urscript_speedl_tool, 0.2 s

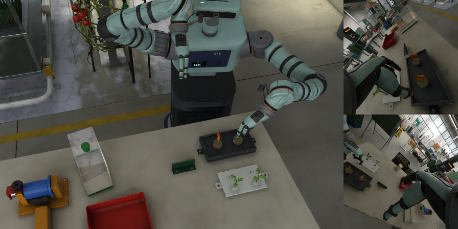R 40 766 864, 0 100 0, 5 0 -100, 81, tips 13 -10 103, 18 89 104, 3 90 105. L 280 996 765, -7 99 9, 80 0 60, 39, tips 13 -5 105, 13 -76 105, 5 -36 63. Camera 1110, 0 76 65, 100 0 0

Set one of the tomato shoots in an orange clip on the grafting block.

speedl(in_tool([0.002, 0.001, 0.000, 0.00, 0.00, 0.00]), a=5) # right
rq_move(0) # right
set_thumb([0.000, 0.000, 0.000]) # right
set_index([0.000, 0.000, 0.000]) # right
set_middle([0.000, 0.000, 0.000]) # right
speedl(in_tool([-0.148, -0.022, 0.014, 0.07, 0.52, -0.45]), a=5) # left
rq_move(186) # left
set_thumb([0.000, -0.041, 0.001]) # left
set_index([0.001, 0.044, 0.000]) # left
set_middle([0.000, 0.000, 0.000]) # left
